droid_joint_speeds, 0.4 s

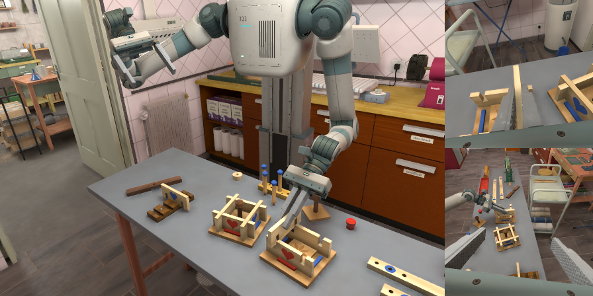R joints 43 47 -17 128 -82 84 -6, 499 -159 1302, 17 77 -62, 95 -30 -11, 128. L joints -19 6 11 123 -156 53 -18, 504 300 927, 80 -12 -58, -14 -99 0, 11. Torso joints 916. Base. Camera 1122 599 1491, -70 -57 -43, -60 80 -7

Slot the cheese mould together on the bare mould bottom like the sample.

[0.00, 0.00, 0.00, 0.00, 0.00, 0.00, 0.00, 0.00, 0.00, 0.00, -0.01, -0.06, 0.01, -0.07, -0.03, 1.00, 0.000, 0.000, 0.000, 0.000]
